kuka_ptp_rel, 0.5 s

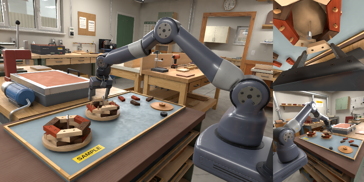R joints -11 64 47 -12 51 35, 743 90 968, 34 -11 -94, 32 95 1, 83. Torso joints 585. Base. Camera -12 725 1286, 59 -76 -27, -78 -63 7

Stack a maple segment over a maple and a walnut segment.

PTP_REL {A1 0.03, A2 0.85, A3 -0.31, A4 -0.07, A5 -0.51, A6 0.11}
GRIP(73.2)
